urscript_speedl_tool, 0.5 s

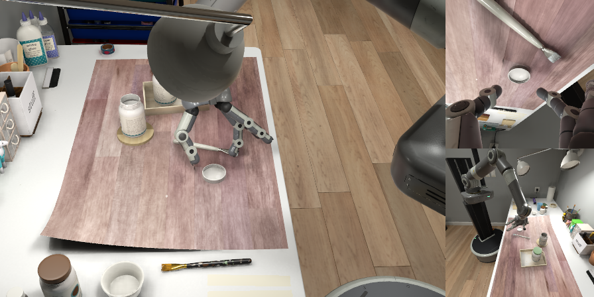R -18 799 903, 14 89 -43, 95 0 31, 70, tips 0 -48 176, 30 124 157, 0 45 178, -30 125 157. Camera 1607, 0 66 75, 100 0 0

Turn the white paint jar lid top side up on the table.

speedl(in_tool([0.018, 0.000, 0.036, 0.00, 0.00, 0.00]), a=5)
rq_move(138)
set_thumb([0.000, 0.000, 0.000])
set_index([0.000, 0.000, 0.000])
set_middle([0.000, 0.000, 0.000])
set_ring([0.000, 0.000, 0.000])
